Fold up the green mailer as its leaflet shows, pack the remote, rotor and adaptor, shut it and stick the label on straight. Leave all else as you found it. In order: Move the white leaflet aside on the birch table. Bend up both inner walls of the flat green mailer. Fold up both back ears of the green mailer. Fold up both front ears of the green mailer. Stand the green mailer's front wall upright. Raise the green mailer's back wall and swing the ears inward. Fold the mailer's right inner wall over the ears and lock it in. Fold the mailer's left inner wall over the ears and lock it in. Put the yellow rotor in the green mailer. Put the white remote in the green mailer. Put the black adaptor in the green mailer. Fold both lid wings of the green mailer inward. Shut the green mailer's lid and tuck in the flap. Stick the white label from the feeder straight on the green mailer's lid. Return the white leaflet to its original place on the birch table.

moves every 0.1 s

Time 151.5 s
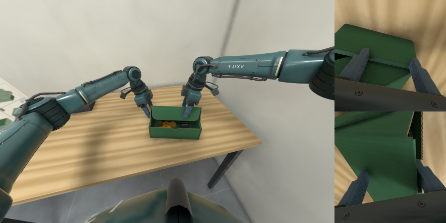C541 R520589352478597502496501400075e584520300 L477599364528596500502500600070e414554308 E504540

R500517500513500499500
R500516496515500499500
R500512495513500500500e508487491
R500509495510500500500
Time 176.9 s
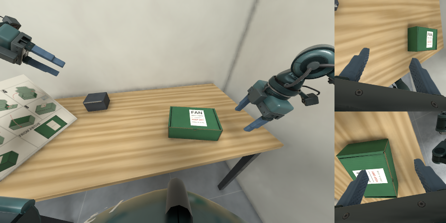C541 R567573322480596518495517402079e625518255 L403538350558575532581450470070e370530265 E504540

B497534508
B497536508
B497537508
B497538508
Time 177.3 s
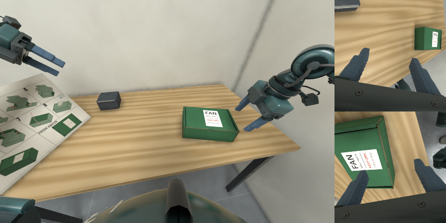C541 R567573322480596518495517402079e627518255 L403538350558575532581450470070e372530265 E504540

L500500500 B497538509
B497539509
B497539509
B497539508
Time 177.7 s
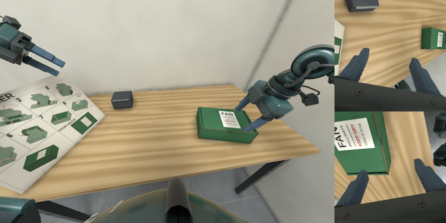C541 R567573322480596518495517402079e627518255 L403538350558575532581450470070e372530265 E504540

B497538508
B497537508
B497536509
B497536508
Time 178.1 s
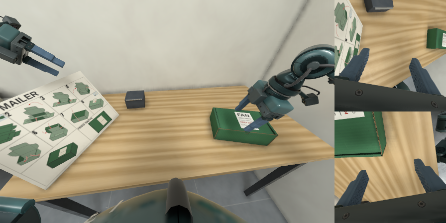C541 R567573322480596518495517402079e627518255 L403538350558575532581450470070e372530265 E504540

B497534508
B498532507
B498530507
B498528506
